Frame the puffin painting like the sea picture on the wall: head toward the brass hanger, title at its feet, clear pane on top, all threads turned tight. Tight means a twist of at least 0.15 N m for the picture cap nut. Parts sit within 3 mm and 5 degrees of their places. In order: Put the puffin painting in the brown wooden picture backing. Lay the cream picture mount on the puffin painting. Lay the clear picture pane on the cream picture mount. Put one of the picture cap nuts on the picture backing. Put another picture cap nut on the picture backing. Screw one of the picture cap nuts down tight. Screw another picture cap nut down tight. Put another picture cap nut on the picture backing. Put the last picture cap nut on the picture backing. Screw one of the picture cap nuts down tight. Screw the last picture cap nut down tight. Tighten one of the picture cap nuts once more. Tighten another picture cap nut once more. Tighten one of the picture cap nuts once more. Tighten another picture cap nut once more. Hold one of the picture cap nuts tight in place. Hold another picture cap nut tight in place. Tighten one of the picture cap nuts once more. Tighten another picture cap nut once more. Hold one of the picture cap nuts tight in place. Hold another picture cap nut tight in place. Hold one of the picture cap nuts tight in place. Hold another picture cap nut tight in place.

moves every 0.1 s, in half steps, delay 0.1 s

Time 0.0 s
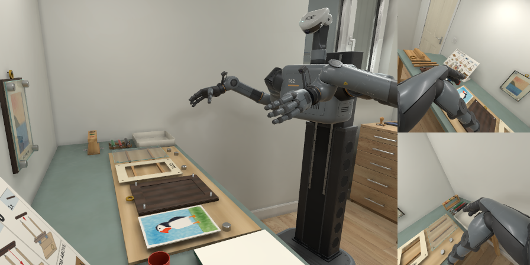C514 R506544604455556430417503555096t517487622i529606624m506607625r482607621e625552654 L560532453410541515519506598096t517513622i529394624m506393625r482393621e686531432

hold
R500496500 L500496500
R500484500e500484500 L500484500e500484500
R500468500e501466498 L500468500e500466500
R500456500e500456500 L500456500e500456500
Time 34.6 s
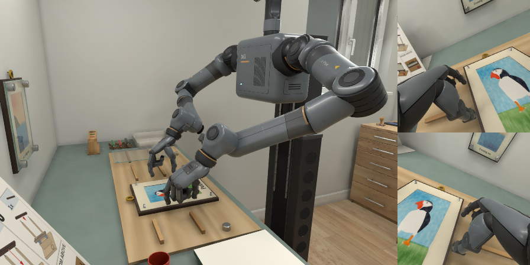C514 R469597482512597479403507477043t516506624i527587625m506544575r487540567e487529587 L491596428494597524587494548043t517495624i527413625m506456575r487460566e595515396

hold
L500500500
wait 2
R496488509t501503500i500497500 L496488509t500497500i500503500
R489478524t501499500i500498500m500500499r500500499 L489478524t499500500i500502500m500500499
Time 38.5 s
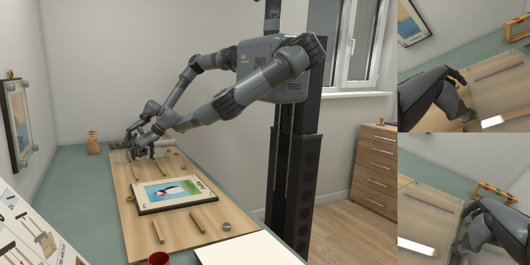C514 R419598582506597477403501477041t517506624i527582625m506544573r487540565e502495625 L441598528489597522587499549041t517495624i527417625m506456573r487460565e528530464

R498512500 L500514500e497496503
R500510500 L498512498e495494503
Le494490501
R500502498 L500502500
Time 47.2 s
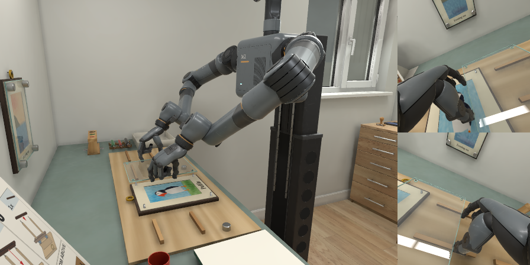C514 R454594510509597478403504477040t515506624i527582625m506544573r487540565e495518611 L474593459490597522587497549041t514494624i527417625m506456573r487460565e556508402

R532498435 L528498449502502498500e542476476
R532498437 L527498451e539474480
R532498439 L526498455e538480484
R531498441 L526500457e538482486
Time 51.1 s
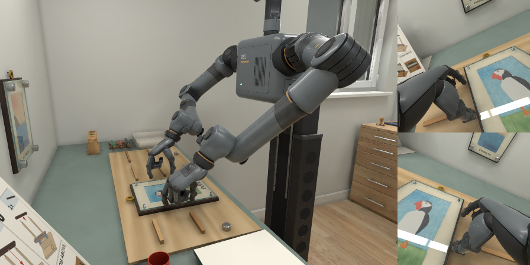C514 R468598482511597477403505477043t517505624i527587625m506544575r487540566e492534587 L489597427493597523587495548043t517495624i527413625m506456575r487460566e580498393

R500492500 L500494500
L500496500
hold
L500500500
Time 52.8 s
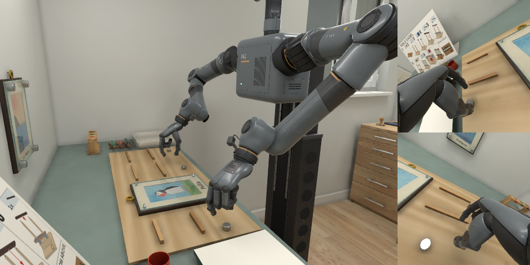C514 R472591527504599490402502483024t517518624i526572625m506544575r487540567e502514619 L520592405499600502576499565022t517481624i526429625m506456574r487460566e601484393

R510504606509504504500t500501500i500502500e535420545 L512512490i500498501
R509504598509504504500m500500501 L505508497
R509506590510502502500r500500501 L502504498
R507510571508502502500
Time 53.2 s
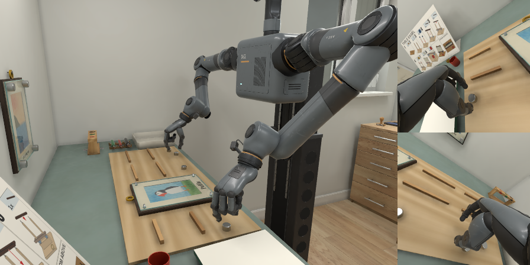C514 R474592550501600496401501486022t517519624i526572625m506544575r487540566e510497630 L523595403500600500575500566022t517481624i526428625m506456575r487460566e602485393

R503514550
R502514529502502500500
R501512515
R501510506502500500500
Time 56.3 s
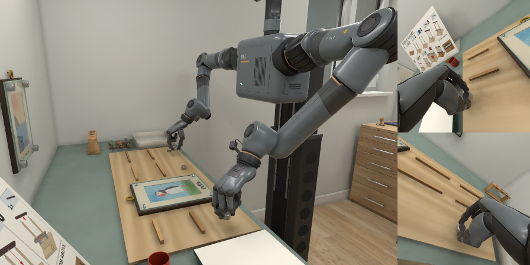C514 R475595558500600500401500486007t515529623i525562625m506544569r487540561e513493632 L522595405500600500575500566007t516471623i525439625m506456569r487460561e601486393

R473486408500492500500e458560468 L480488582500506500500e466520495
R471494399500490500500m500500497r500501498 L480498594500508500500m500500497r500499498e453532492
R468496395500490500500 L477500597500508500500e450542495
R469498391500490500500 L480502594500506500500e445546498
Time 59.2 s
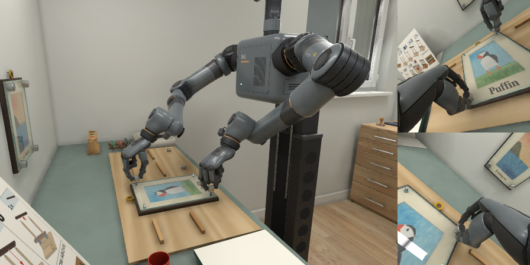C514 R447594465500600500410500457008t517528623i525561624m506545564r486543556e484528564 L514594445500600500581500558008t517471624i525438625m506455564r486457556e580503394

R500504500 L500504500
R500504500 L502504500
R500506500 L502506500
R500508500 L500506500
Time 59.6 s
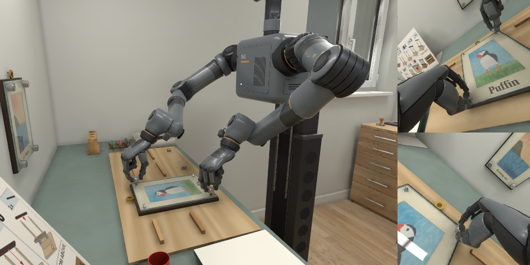C514 R447596465500600500410500457008t517528623i525561624m506545564r486543556e484529564 L514595444500600500581500558008t517471624i525438625m506455564r486457556e580504394

R500506502t501511497 L500506500
hold
hold
R502500500
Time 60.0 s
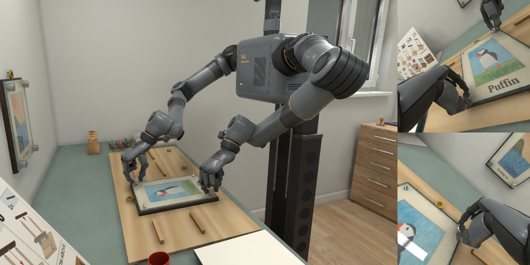C514 R447597465500600500410500457008t516528623i525561624m506545564r486543556e484529563 L514596444500600500581500558008t517471624i525438625m506455564r486457556e580504394

hold
hold
hold
hold
L500500502
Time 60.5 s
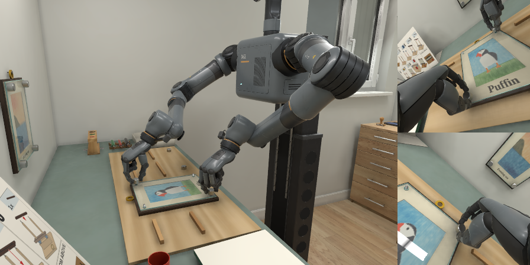C514 R447597465500600500410500457008t516529623i525561624m506545564r486543556e484529563 L514596444500600500581500558008t517471624i525438625m506455564r486457556e580504394

R500502502500502500500 L501502504498502500500
R499504504497510497500 L501502504494510499500
R501502504489524494500 L499500504488524497500
R501502506478552487500e518524504 L499500504477550495500t501490497i499511496e488486499
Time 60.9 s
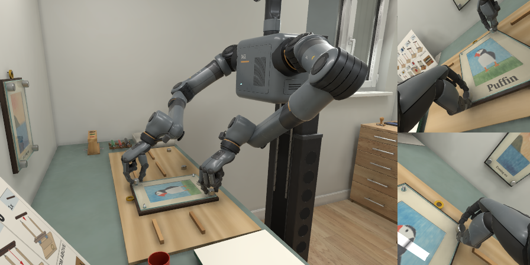C514 R447597465501600499408501460008t516529623i525561624m506545564r486543556e485530563 L514597445500600498583501556008t517471623i525438625m506455564r486457556e580505394

R501502506467576485500 L499500506464574496500
R503502507464582488500 L501500506461582502500e495478497
R505502507467576493500t504510498 L505500507466578505500
R505502503474562498500e531532490 L505500503476562505500
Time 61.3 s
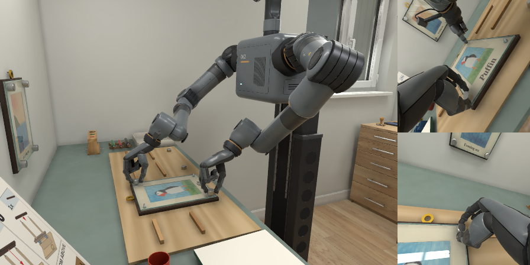C514 R447598466503596472401507515008t516529623i525561624m506545564r486543556e491538564 L514597445492596472600508501008t517471623i525438625m506455564r486457556e578501394

R505500503484544501500 L504500501485544505500
R504500501489526502500 L502500500491526504500
R502500498496512501500 L502500500497512503500
R502500498498504500500
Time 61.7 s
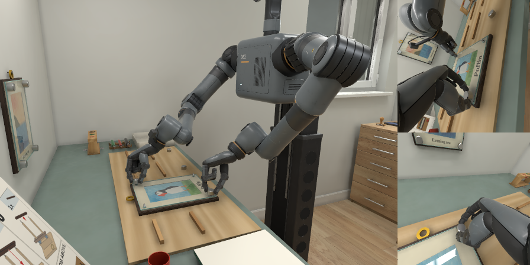C514 R448598466492592461410510542008t517528623i525561624m506545564r486543556e496543562 L514597445479591465595510471008t517471623i525438625m506455564r486457556e580498393

R500500498500502500500
hold
hold
hold
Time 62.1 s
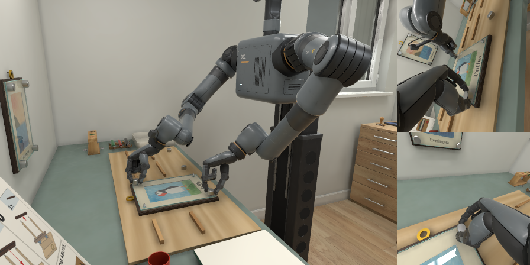C514 R447598466492592461410511543008t517528623i525561624m506545564r486543556e497544561 L514597445479592466595511470008t517471623i525438625m506455564r486457556e580498393

hold
R502500502500498500500t501508498i499492497 L500500500500498498500t501492498i499509497
R502500502502494500500t501503499i500497499 L500498500500494498500t501497499i500503499
R500498502508480500500t500499500i500501500 L500498500505480497500t500501500i500499500
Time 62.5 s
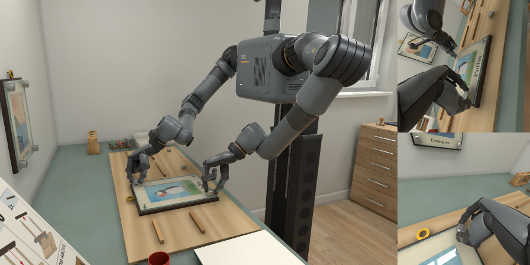C514 R448598466492592461410510542008t517528623i525561624m506545564r486543556e497544561 L514597445480592466595510472008t517471623i525438625m506455564r486457556e580498393

R496496499515462499500t500499500i500501500 L498500500513462495500t500501500i500499500e485510503
R495496495526436502500t500498500i500502500 L497500497526438493500t500502500i500498500
R495498493536416506500t500498500i500502500e455450511 L497500493536416494500t500503500i500498500
R497498493542406513500t500497500i500503500 L501502494543406499500t500504500i500497500
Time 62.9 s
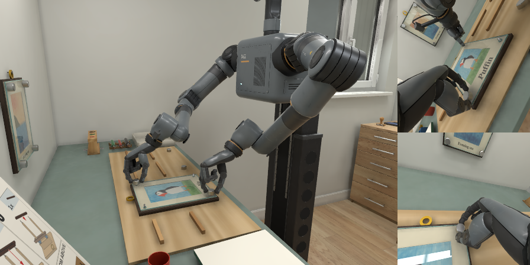C514 R447598466504597475400506507012t517526623i525564625m506545564r486543556e492539563 L514597445495597476599507509012t516473623i525436625m506455564r486457556e578500393

R500496492542404522500 L504502493545404508500t500502500i500496500m500501503r500501503e512524503
R504498493536404530500 L508502493545404518500m500500506r500502506e518524504
R505500495531404537500i500502500m500499504r500499504 L509502496540406525500m500500506r500502507e523532505
R507500497522408540500m500500506r500498506 L508504500532410530500m500500506r500501506e521544509
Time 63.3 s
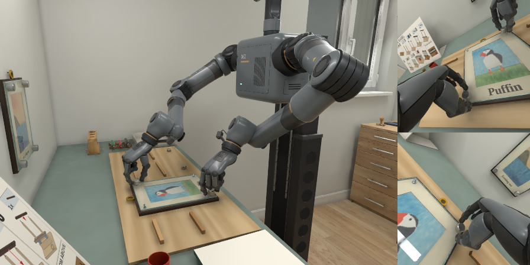C514 R447598465495600504415498447015t517524623i525566625m506545564r486543556e484528564 L515597445496600506573499568016t516476623i525432625m506456567r487459559e581506394

R506500499515416536500t500503500i500498500m500499510r500498510 L508504502526416530500t501498501i500503500m500501506r500500505e523556515
R505500503507432526500t500505500i500496500 L505502503517432524500t501496501i500505500r500500503e530564521
R503500503502452519500m500500505r500500504 L503502503508452518500i499505500e531564525
R504502501499470512500t500504500i500501500 L503502503504470511500t500495500i499505500e524548522
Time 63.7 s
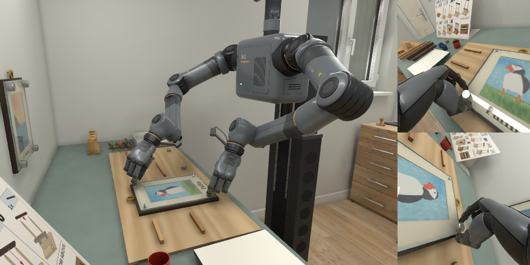C514 R447597465464593503469491405011t517527623i525566625m506544574r487540566e480521569 L515598445467593515517490598011t517474624i525434625m506456575r487460566e587517397

R502502500499484506500t500503500 L503500503501484506500t500498499i500502499
R500500502500494502500t500499500i500499500 L502500502500494502500t500495498i499506498m500500499r500500499
Rt500503499i499493499m500500499r500500499 Lt501491497i499510496m500500497r500500497
Rt501507498i499489497m500500497r500500497 L500500500500500500500t500495499i499507498
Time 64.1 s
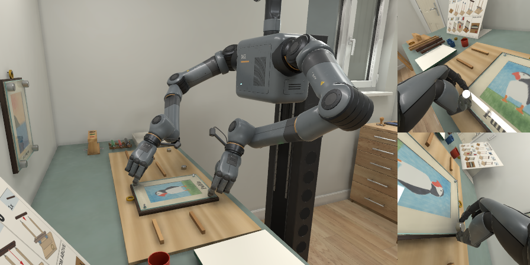C514 R447598465460591498480490403009t517529623i525567625m506544575r487540567e479520571 L515598445462592512506490599008t517471623i525435625m506456575r487460566e590524400

Rt501510497i499488496 Lt501497500i500505499m500500497r500500497
Rm500500497r500500497 Lm500500497r500500497
Rt501508498i499490497m500500497r500500497 Lm500500497r500500497
Rt501506499i499491498m500500497r500500497 Lm500500497
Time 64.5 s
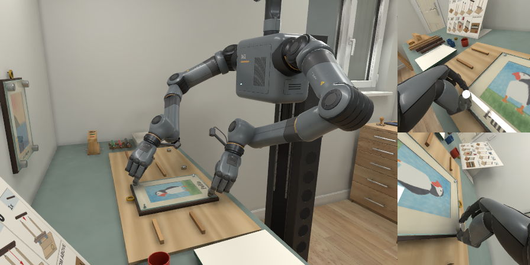C514 R447598465460592498480489403006t516531623i525564624m506544571r487540563e479520571 L515598445462592512506490599008t517471624i525436625m506456570r487460562e590524400

Rt501505499i499493498m500500497r500500497 Lm500500497r500499498
R500498502500502498500t501502500i500495499m500500497r500500497 L500498502500504500500e508504502
R498498500500520492500m500500497r500501498 L498498500497520493500e518498500
R497498497500540484500 L497498497493540484500
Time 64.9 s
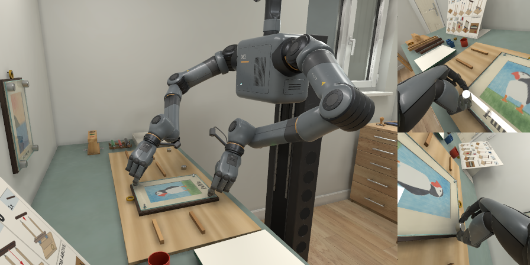C514 R447598465461592499477490403007t517530623i525564625m506544567r487541559e479520571 L515598445463592513509490599008t517471624i525436625m506456567r487459560e591524400

R496500499495564474500t501504499 L495498497487564477500
R494502501489584465500i500496499e515530470 L492500498478584471500
R493502503480594459500 L492500500468594468500t500495499i500506499
R494504507474596461500m500500501 L491500504461596471500
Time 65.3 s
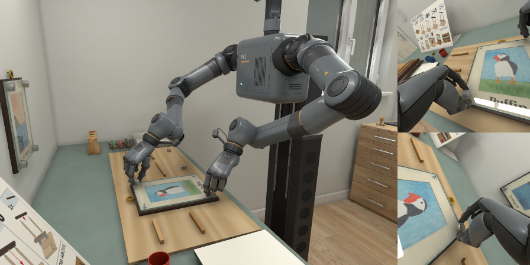C514 R447598465486599507429495429008t516529623i525564625m506544566r487541559e481524566 L515598444488599512557497582008t517471624i525436625m506456567r487459560e591517397

R498504510466596468500t501506499i499495499e530546494 L494502507455596480500e475470491
R500504510460596475500t501507498i499494498m500500499r500501499e535546499 L498502508454596488500t500493498i500506498e481472492
R502506509459594483500t501507498i499492497e541552499 L500502508456594496500t500492498i499507498m500499499r500499499e495472493
R504506509461590491500t502509498i499491497m500501498r500501498e546552494 L503504507460590504500t500491497i499508497m500499498r500499498e508472492
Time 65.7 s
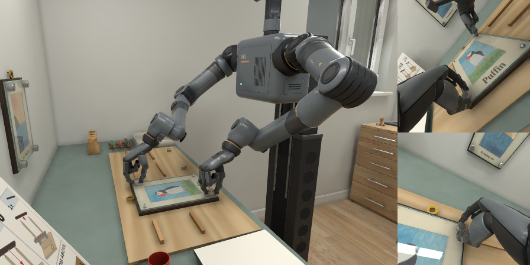C514 R447598466506598481400505495007t516530623i525564625m506544566r487542558e488534564 L514597445498598480597506522007t517471624i525437625m506456567r487459560e586510395

R505504505470574498500t502510497i499491497m500501498e539542488 L505504505470574506500t501489497i499509497r500499498
R505504503481550502500t502508498i500493498 L505504503482550506500t501492498i500507498
R500500500498508502500t501503499i500498499m500499500r500500501 L502502500498510500500t501498500i500503500m500500501r500500501
R496498499512468501500t500499500i500501500m500499501 L498500500511470494500t500501500i500499500
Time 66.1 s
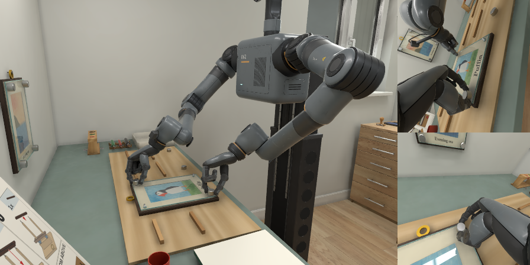C514 R448599466494592462409510539008t516530623i525563624m506545564r486543557e496543562 L514597445481592466596511475007t517470623i525437625m506455565r486457557e588505393

R495496497526434502500t500498500i500501500e462462514 L497500497526436493500t500502500i500499500e487522505
R493492492538414506500t500498500i500502500m500500501 L497498493538414494500t500502500i500498500
R496492489542406515500t500498500i500502500 L500498492545406500500t500503500i500498500
R500494490540404523500t500498500i500502500e459444501 L504500491546404506500t500504500i500496500e508526508
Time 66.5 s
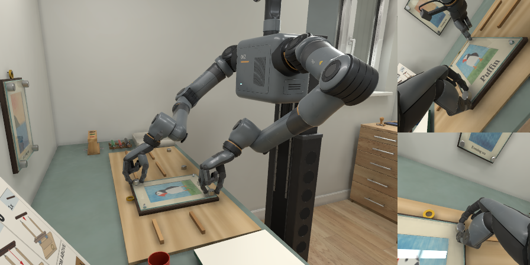C514 R447598466505599484401504490011t516527623i525565624m506544565r486543558e490537564 L514597445499599484596505527011t516473624i525435625m506455566r487458559e586508394

R504496491536404530500t500498500e464446505 L508500493544404516500m500501502r500501502e513526507
R506496493533402536500t501502501i500499501m500499510r500498509e471454510 L507500497540404523500t501496500i500503500m500501509r500502508e522534511
R507500497524404540500t501504501i500497501e477462520 L508502502534406530500t500494500
R506500501514410540500i500496500 L507502504525410534500i499505500
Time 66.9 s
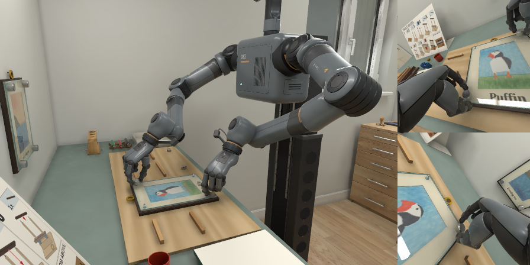C514 R447598465487599508427496432012t516526623i525567625m506544568r487542560e482526564 L515598444490599512560496580014t516475624i525433625m506456569r487459562e590515396

R506500501506426530500t500501500i500498500m500501502 L507502504516426528500t500499500i500501500e524566532
R504500501502452517500t501505498i500495498m500501499r500500499 L505502505508452518500t501496499i500505498m500500499e529562535
R500500500500492502500t501509497i499491497m500500497r500500497 L502500502502492502500t501492498i499509497m500500497r500500497e526530520
R498500500497532487500t500509497i499491497m500500497 L497500497494532489500t501490497i499512496
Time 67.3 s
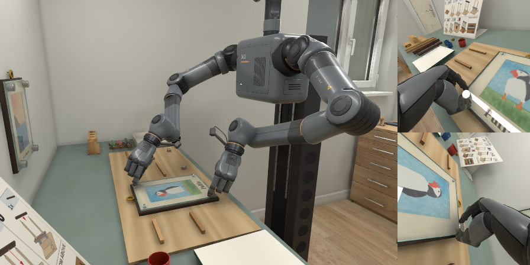C514 R447597465461592501476490403008t517529623i525564625m506544574r487541566e479520570 L515598445464592513510490599008t517470623i525435625m506456574r487460567e596528402

R496500499494564472500m500500497r500500497 L493500496484564478500t501493498i499510497m500500497r500500497
R494500501490584463500t501509498i499491497m500500497r500500497e515528470 L493500496476586470500t501495499i500506499m500500497r500500497
R495502503482594461500t502509498m500500497 L492500500468594468500t501497499i500504499m500500497r500500497
R495504505474596461500t503510498i499490497m500500497r500500497e526542485 L493502503461594471500t501495499m500500497r500500497e469458481
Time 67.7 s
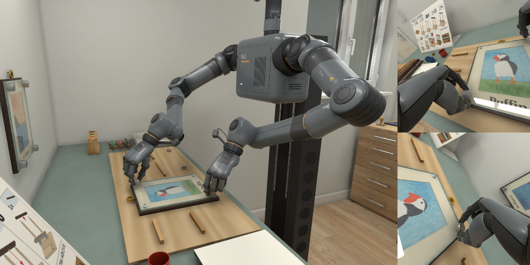C514 R447598465486599508430495429007t515530623i525563624m506544570r487541562e481524566 L515598444488599512557497582007t517471623i525437625m506456570r487459562e595521399

R498504510465596466500m500500497 L495502505455596480500t501494498i500506498m500500497r500500497
R500504510460598475500m500500497r500500497e537550500 L496500507454596488500t501492498i500507498m500500497
R502506509459596483500t504510497m500500497e542552497 L500502508456596496500t500491498i499508498m500500497r500499498
R504506509461590491500e544552493 L503502507460592504500t500490498i499509498r500499498
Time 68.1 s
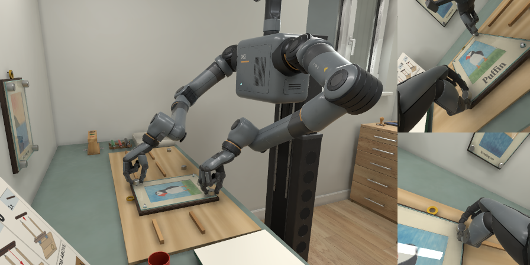C514 R447598466506598481400505495006t515530623i525563624m506544566r487541559e488535564 L514598445498598480597506522007t517471623i525437624m506456566r487459559e590513396

R505504507470574498500m500501498r500501499e540542486 L505502505470574506500t501488497i499509497m500499498
R503504503482550500500t502508498i499493498 L503504503483550504500t501492498i499507498
R500502500498508502500t501503499i500498499m500500501 L502502500498508500500t501498499i500503499m500500501r500500501
R498498498512468501500t499500500i500501500r500499501 L500500498513468495500t500501500i500499500
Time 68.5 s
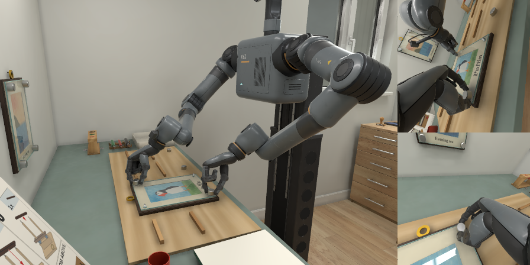C514 R448599466494592462408510539007t516530623i525563624m506545564r487542558e497543562 L514597445481592466596510474007t517470623i525437625m506455564r487459557e592507394

R495496497526436502500t500499500i500501500e462462514 L497500497526436491500t500502500i500499500e485522505
R493494492538414506500t499498500i500502500 L497498493536414494500t500503500i500499500
R496492491542406515500t500498500i500502500 L500498492543406499500t500503500i500498500
R500492490540404523500t500497500i500503500e459446501 L504500493548404506500t500503500i500497500e508528510
